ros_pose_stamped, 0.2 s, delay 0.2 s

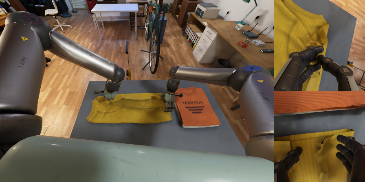R 484 -205 42, -24 -3 -97, -96 -14 24, 79, tips 0 -49 145, 23 48 146, 0 48 147, -23 47 147. L 482 252 146, 23 40 -89, 90 26 35, 0, tips 0 4 142, 23 0 144, 0 -12 147, -23 -1 144. Base. Head 5 55. Camera 128 6 736, 57 5 -82, 9 -100 0
right_pose: {position: {x: 0.4844, y: -0.2047, z: 0.0419}, orientation: {x: 0.749, y: -0.651, z: -0.081, w: 0.092}}
right_gripper: {position: 0.0792}
right_thumb: {thumb_x: 0.0000, thumb_y: -0.0493, thumb_z: 0.1449}
right_index: {index_x: 0.0230, index_y: 0.0475, index_z: 0.1464}
right_middle: {middle_x: 0.0000, middle_y: 0.0476, middle_z: 0.1466}
right_ring: {ring_x: -0.0230, ring_y: 0.0474, ring_z: 0.1469}
left_pose: {position: {x: 0.4815, y: 0.2517, z: 0.1460}, orientation: {x: -0.559, y: -0.794, z: -0.238, w: 0.022}}
left_gripper: {position: 0.0000}
left_thumb: {thumb_x: 0.0000, thumb_y: 0.0037, thumb_z: 0.1416}
left_index: {index_x: 0.0230, index_y: 0.0001, index_z: 0.1438}
left_middle: {middle_x: 0.0000, middle_y: -0.0117, middle_z: 0.1471}
left_ring: {ring_x: -0.0230, ring_y: -0.0013, ring_z: 0.1438}
base: {forward: 0.0000, left: 0.0000, turn_left: 0.000}
head: {pan: 0.088, tilt: 0.958}

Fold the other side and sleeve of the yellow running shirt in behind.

right_pose: {position: {x: 0.4844, y: -0.2046, z: 0.0417}, orientation: {x: 0.749, y: -0.651, z: -0.081, w: 0.092}}
right_gripper: {position: 0.0799}
right_thumb: {thumb_x: 0.0000, thumb_y: -0.0497, thumb_z: 0.1449}
right_index: {index_x: 0.0230, index_y: 0.0479, index_z: 0.1464}
right_middle: {middle_x: 0.0000, middle_y: 0.0479, middle_z: 0.1466}
right_ring: {ring_x: -0.0230, ring_y: 0.0478, ring_z: 0.1469}
left_pose: {position: {x: 0.5221, y: 0.2586, z: 0.1718}, orientation: {x: -0.602, y: -0.766, z: -0.219, w: 0.055}}
left_gripper: {position: 0.0004}
left_thumb: {thumb_x: 0.0000, thumb_y: -0.0043, thumb_z: 0.1387}
left_index: {index_x: 0.0230, index_y: 0.0017, index_z: 0.1438}
left_middle: {middle_x: 0.0000, middle_y: -0.0006, middle_z: 0.1431}
left_ring: {ring_x: -0.0230, ring_y: 0.0001, ring_z: 0.1437}
base: {forward: 0.0000, left: 0.0001, turn_left: 0.000}
